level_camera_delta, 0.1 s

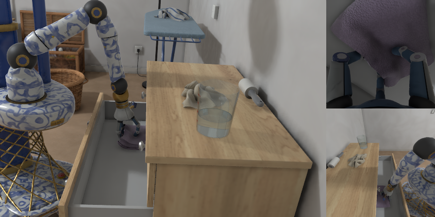R -120 761 1373, 16 99 1, 50 -7 -86, 57, tips 0 -38 146, 33 19 146, -30 15 145. Camera 781, 3 41 91, 100 -7 0

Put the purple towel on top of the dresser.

R505504499500500496501t500503501i498498501m499502502
